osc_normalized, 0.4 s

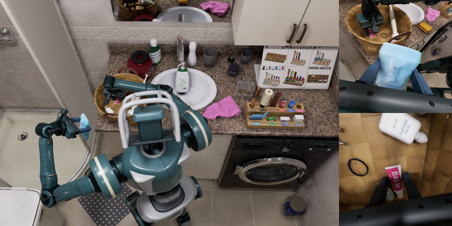R 594 -31 900, 16 -11 -98, 60 80 0, 36. L 397 200 1086, 14 -77 -62, -98 -18 0, 61. Base. Camera -460 182 2327, 48 -25 -84, -49 -87 -2

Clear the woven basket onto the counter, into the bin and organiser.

[0.005, 0.000, -0.021, -0.050, -0.061, 0.003, 0.35, 0.000, 0.000, 0.000, 0.000, 0.000, 0.000, -0.07, 0.000, 0.000, 0.000]
